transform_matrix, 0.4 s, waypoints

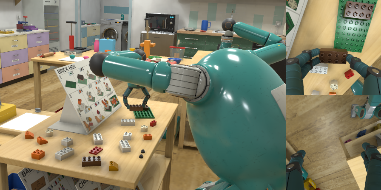R 248 -461 944, 0 0 -100, 0 100 0, 126, tips 0 -75 146, 12 74 147, -12 74 147. L 477 -6 789, 0 0 -100, -65 -76 0, 58, tips 0 37 145, 12 -38 146, -12 -38 146. Base. Camera -402 1117 1251, 58 -77 -28, -79 -61 5
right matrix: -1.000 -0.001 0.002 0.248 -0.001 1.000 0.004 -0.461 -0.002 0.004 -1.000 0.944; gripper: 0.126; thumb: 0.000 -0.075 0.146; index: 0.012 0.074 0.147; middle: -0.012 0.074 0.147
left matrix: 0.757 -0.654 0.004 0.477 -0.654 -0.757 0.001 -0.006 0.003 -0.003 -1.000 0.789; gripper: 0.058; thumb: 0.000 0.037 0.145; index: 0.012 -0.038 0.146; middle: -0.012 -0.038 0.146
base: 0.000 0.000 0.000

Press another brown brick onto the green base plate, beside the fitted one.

right matrix: -1.000 -0.001 0.003 0.248 -0.001 1.000 0.006 -0.462 -0.003 0.006 -1.000 0.943
left matrix: 0.720 -0.694 0.008 0.494 -0.694 -0.720 0.001 -0.083 0.005 -0.006 -1.000 0.783; gripper: 0.043; thumb: 0.000 0.013 0.140; index: 0.012 -0.018 0.142; middle: -0.012 -0.017 0.142
